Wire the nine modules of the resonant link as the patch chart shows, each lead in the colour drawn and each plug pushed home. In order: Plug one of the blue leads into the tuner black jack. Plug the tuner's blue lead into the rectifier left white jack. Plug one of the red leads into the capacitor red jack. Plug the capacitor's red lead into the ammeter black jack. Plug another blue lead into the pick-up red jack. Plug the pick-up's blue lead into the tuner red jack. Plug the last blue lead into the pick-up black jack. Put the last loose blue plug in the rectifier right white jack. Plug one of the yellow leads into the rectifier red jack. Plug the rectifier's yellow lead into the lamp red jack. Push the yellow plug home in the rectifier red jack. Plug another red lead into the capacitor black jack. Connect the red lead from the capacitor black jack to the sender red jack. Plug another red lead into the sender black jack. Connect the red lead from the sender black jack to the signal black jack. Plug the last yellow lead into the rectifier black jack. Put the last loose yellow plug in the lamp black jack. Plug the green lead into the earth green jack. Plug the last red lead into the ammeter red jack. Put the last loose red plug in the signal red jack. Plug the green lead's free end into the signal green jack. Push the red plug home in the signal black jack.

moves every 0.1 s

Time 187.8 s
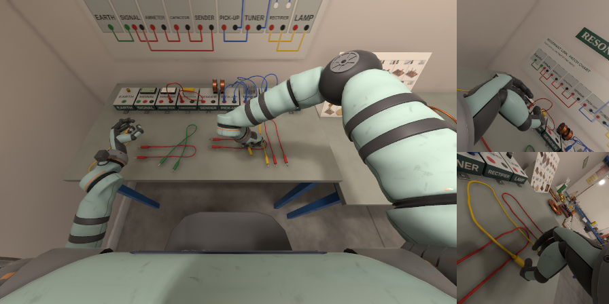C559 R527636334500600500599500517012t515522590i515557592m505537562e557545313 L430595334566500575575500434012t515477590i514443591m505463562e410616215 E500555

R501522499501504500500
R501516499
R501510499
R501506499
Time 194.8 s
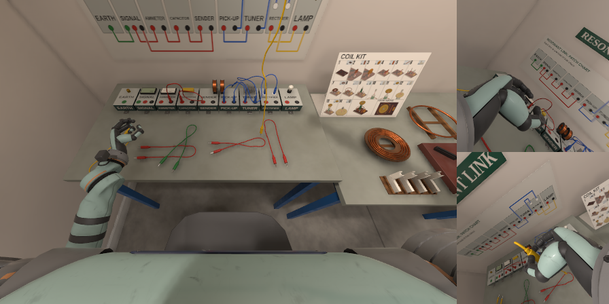C559 R538519349411535528543547577000t514530589i516547591m506538552e620513271 L430595334566500575575500434012t515477590i514443591m505463562e410616215 E500555

hold
hold
hold
hold
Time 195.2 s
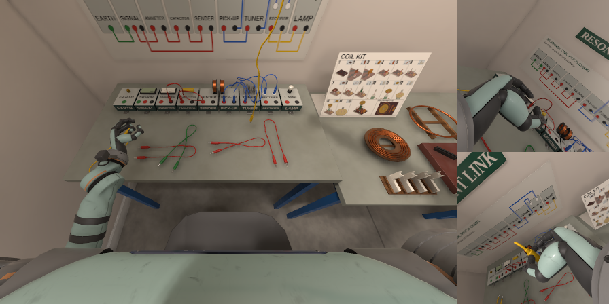C559 R538519349411535528543547577000t514530589i516547591m506538552e620513271 L430595334566500575575500434012t515477590i514443591m505463562e410616215 E500555

hold
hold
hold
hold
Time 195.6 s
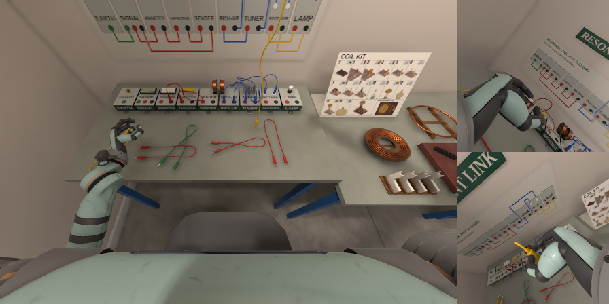C559 R538519349411535528543547577000t514530589i516547591m506538552e620513271 L430595334566500575575500434012t515477590i514443591m505463562e410616215 E500555

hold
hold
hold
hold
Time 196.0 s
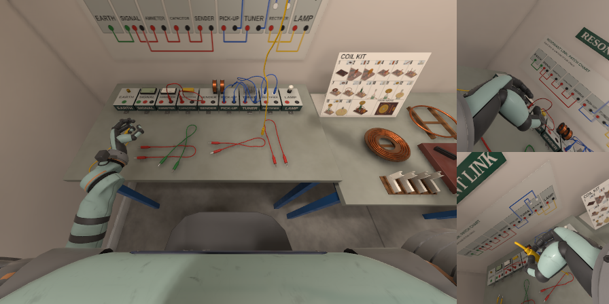C559 R538519349411535528543547577000t514530589i516547591m506538552e620513271 L430595334566500575575500434012t515477590i514443591m505463562e410616215 E500555

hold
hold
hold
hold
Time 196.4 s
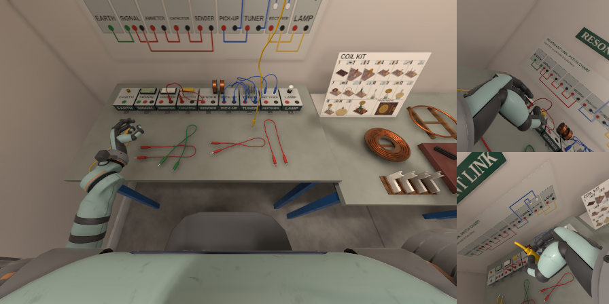C559 R538519349411535528543547577000t514530589i516547591m506538552e620513271 L430595334566500575575500434012t515477590i514443591m505463562e410616215 E500555

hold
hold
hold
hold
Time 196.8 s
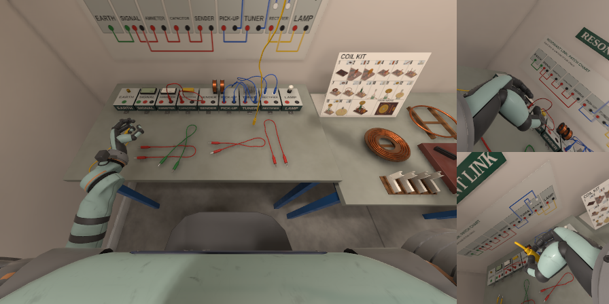C559 R538519349411535528543547577000t514530589i516547591m506538552e620513271 L430595334566500575575500434012t515477590i514443591m505463562e410616215 E500555

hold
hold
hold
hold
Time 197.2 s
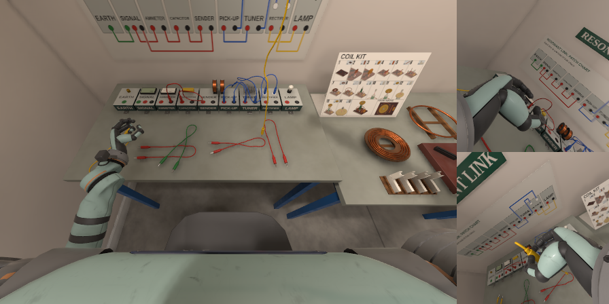C559 R538519349411535528543547577000t514530589i516547591m506538552e620513271 L430595334566500575575500434012t515477590i514443591m505463562e410616215 E500555

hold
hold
Rt505518490
hold
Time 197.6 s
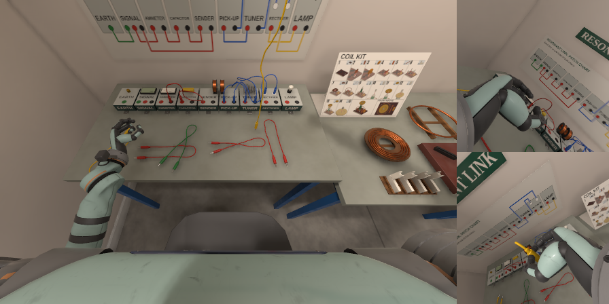C559 R538519349411535528543547577000t515530589i516547591m506538552e620513271 L430595334566500575575500434012t515477590i514443591m505463562e410616215 E500555

hold
hold
hold
hold
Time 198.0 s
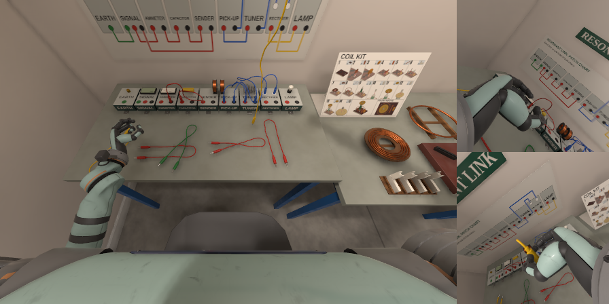C559 R538519349411535528543548577000t516530589i516547591m506538552e620513271 L430595334566500575575500434012t515477590i514443591m505463562e410616215 E500555

hold
hold
hold
hold
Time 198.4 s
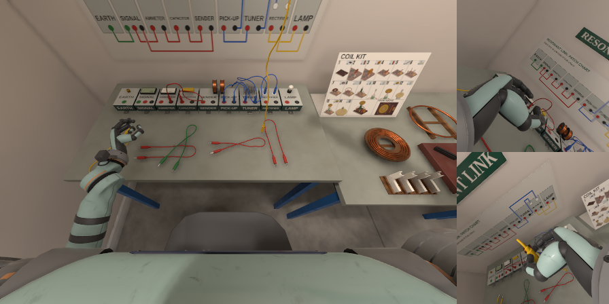C559 R538519349411535528543548577000t516530589i516547591m506538552e620513271 L430595334566500575575500434012t515477590i514443591m505463562e410616215 E500555

hold
hold
hold
Rt501518490i505481484
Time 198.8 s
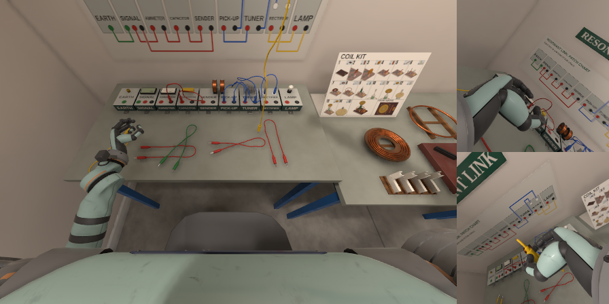C559 R538519349411535528543548577000t517530589i516547591m506538552e620513271 L430595334566500575575500434012t515477590i514443591m505463562e410616215 E500555

hold
hold
hold
hold
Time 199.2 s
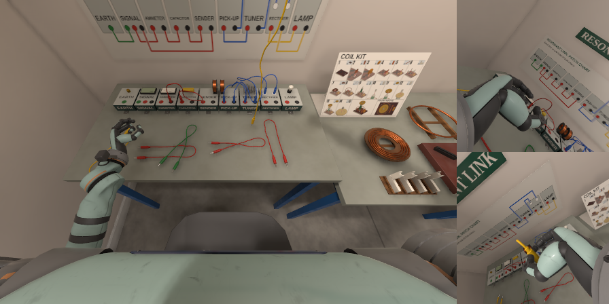C559 R538519349411535528543547577000t516530589i516547591m506538552e620513271 L430595334566500575575500434012t515477590i514443591m505463562e410616215 E500555

hold
hold
hold
hold
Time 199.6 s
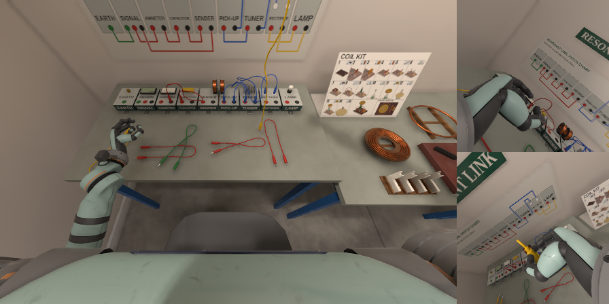C559 R538519349411535528543548577000t516530589i516547591m506538552e620513271 L430595334566500575575500434012t515477590i514443591m505463562e410616215 E500555

hold
hold
hold
hold
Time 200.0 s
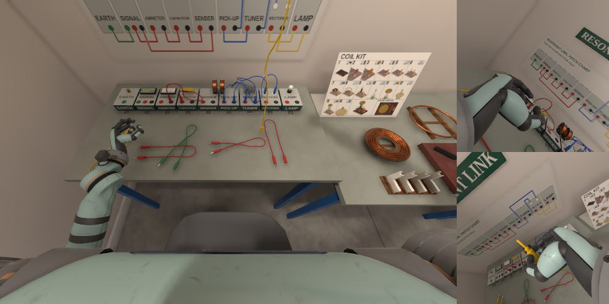C559 R538519349411535528543548577000t516530589i516547591m506538552e620513271 L430595334566500575575500434012t515477590i514443591m505463562e410616215 E500555

hold
hold
hold
Re500506504
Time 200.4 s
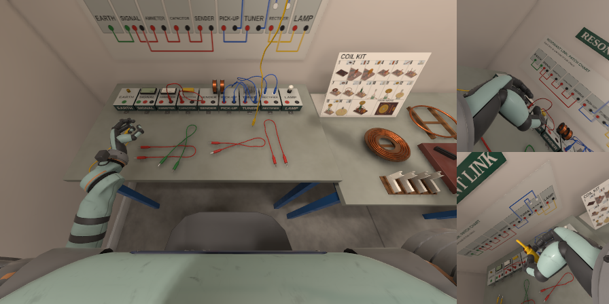C559 R538519349411535528543547577000t516530589i516547591m506538552e620513271 L430595334566500575575500434012t515477590i514443591m505463562e410616215 E500555

Re501515510
Re501521514
R500499499500499500500e500523515
R500499499e498525517
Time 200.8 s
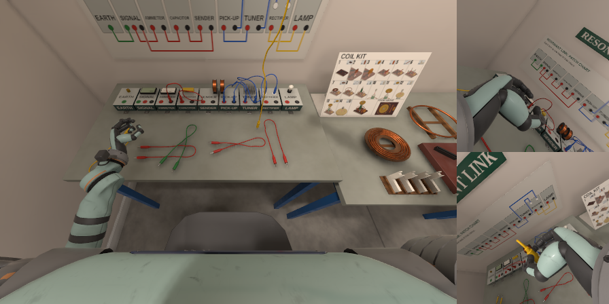C559 R538519349411536528543548577000t516530589i516547591m506538552e621521276 L430595334566500575575500434012t515477590i514443591m505463562e410616215 E500555

Re497525517
Re495526518
Re492529520 Le501500500
Re490530520
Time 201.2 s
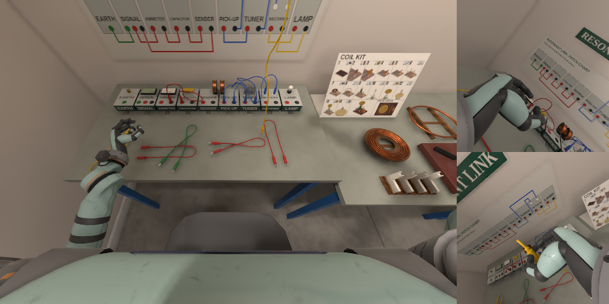C559 R539519349411535528543548577000t515530589i516547591m506538552e619533284 L430596334566500575575500434012t515477590i514443591m505463562e410616216 E500555

R502499498e490524516
R508499496502501499500e500516503
R517499492505502498500t501518490i505480483e510507489
R531500487508502496500e521506474
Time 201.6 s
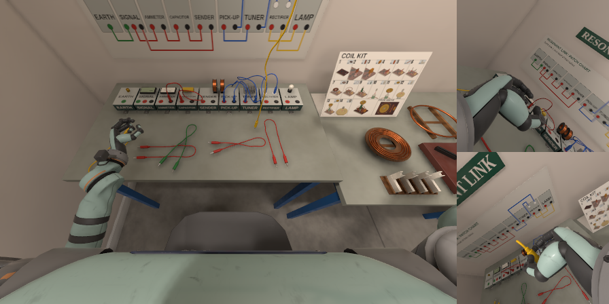C559 R545519347412536531545543578000t515530589i516547591m506538552e619540284 L430595333566500575575500434012t515477590i514443591m505463562e410616215 E500555

R543500483510502495500e529508460
R550501482511503495500e528512455
R551501482511503495500
R550501483512503494500
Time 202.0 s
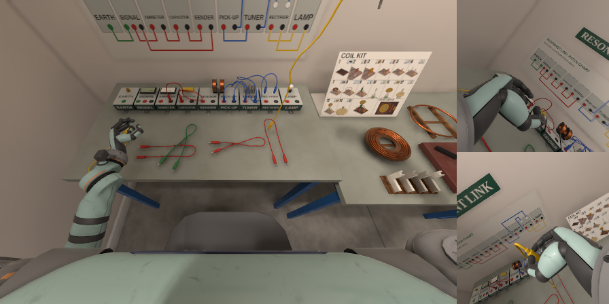C559 R566519340416536541551525582000t513530589i516547591m506538552e630545265 L430595334566500575575501434012t515477590i514443591m505463562e409616215 E500555

R548501483512503494500e515524457
R546502483511503495500e508532468
R542506486510503495500
R531516493508500496500
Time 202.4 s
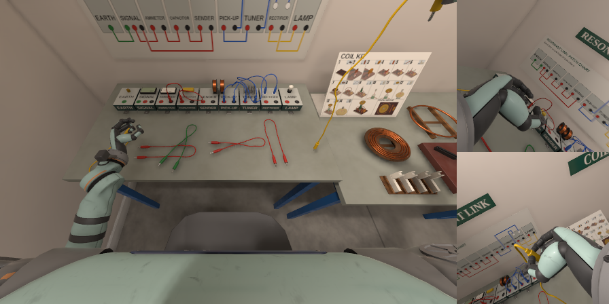C559 R586522334421535550556507583000t513530589i516546591m506538552e634558250 L430595334566500575575501434012t515477590i514443591m505463562e410616216 E500555

R516527502505498497500
R501537511501495498500
R490544516499493499500
R486546518498493499500e490528505
